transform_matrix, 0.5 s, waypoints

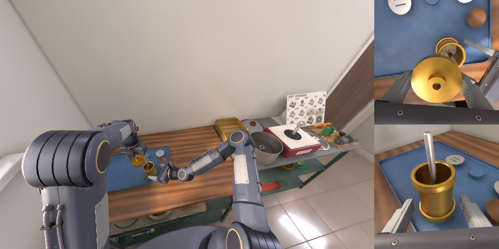R 488 87 60, 49 76 -42, 84 -54 0, 72. L 498 150 185, 0 0 -100, -25 -97 0, 75. Base. Camera 57 -20 753, 75 -16 -64, -21 -98 0
right matrix: 0.230 0.840 0.491 0.488 0.349 -0.542 0.764 0.087 0.909 -0.005 -0.418 0.060; gripper: 0.072
left matrix: 0.969 -0.248 0.000 0.498 -0.248 -0.969 0.002 0.150 0.000 -0.002 -1.000 0.185; gripper: 0.075
base: 0.000 0.000 0.000

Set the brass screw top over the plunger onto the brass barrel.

right matrix: 0.227 0.840 0.493 0.504 0.349 -0.542 0.764 0.113 0.909 -0.001 -0.416 0.045
left matrix: 0.969 -0.247 -0.004 0.495 -0.247 -0.969 -0.003 0.148 -0.003 0.004 -1.000 0.185; gripper: 0.063
